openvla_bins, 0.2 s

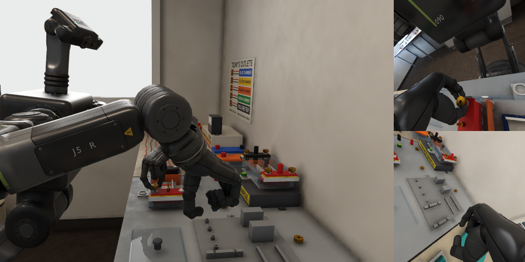R 20 152 522, -2 98 20, 80 -10 60, 10, tips 18 29 106, 18 65 108, 6 44 74, -10 40 66, -21 39 60. L -135 171 937, -1 99 16, 79 -9 61, 16, tips 14 -31 124, 24 -62 125, 7 -64 125, -10 -43 56, -22 -42 51. Base. Camera 442, 3 -98 -19

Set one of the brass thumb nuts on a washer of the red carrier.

128 128 128 128 128 128 28 128 128 128 128 128 128 128 128 128 128 128 128 128 128 128 128 131 128 128 128 128 3 128 128 128 128 128 128 128 128 128 128 128 128 128 128 128 128 128 128
